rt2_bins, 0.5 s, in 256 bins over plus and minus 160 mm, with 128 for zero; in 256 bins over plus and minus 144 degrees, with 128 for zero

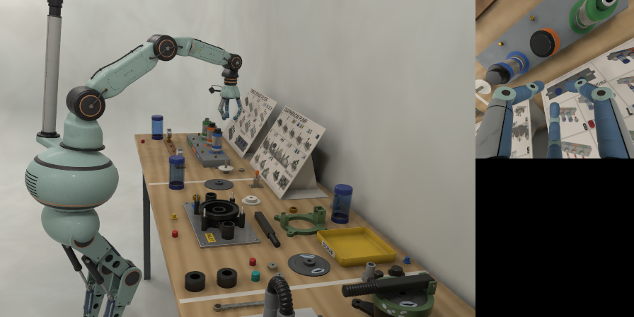R 631 -87 179, 0 0 -100, 100 3 0, 39, tips 0 -28 146, 24 14 146, -24 14 146. Base. Camera -775 -1656 641, 65 69 -30, 74 -67 5

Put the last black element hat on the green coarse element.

0 128 128 128 128 128 128 185 128 128 128 128 128 128 128 128 128 106 72 126
